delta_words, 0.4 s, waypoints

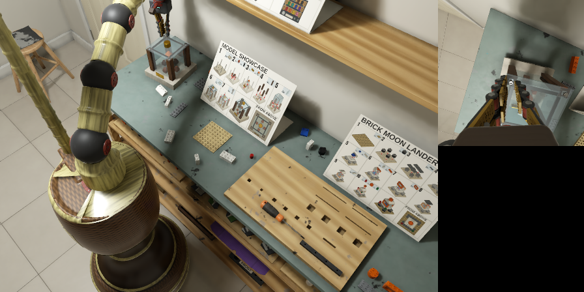R -276 1108 1497, 0 100 0, 94 0 -33, 15. Base. Camera 1298, -1 81 59, 100 1 0

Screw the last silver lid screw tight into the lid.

R right 7 up 1 away 1 ccw 57 B500500500
